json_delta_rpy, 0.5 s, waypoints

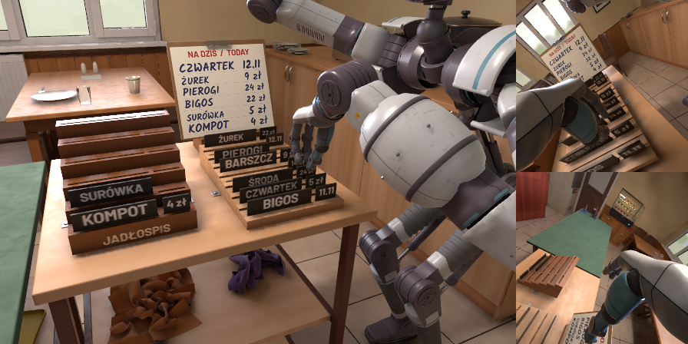R 722 -221 511, 0 0 -100, 100 0 0, 119, tips 21 -14 152, 30 130 154, 6 130 155. L 529 83 107, 2 -15 -99, -11 98 -15, 15, tips 21 -40 153, 33 -76 155, 9 -76 155. Base. Camera 889 829 454, -28 -86 -42, -95 30 1

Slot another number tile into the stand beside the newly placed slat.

{"right": {"position": {"x": 0.4, "y": 0.1, "z": -0.2}, "rotation": {"roll": -0.1, "pitch": 0.0, "yaw": 0.0}, "thumb": {"thumb_x": 0.0, "thumb_y": 0.1, "thumb_z": 0.0}}, "left": {"position": {"x": -23.7, "y": -0.1, "z": -26.8}, "rotation": {"roll": -0.2, "pitch": 0.6, "yaw": -0.3}, "index": {"index_x": 0.0, "index_y": 0.7, "index_z": 0.0}, "middle": {"middle_x": 0.0, "middle_y": -0.2, "middle_z": -0.1}}}
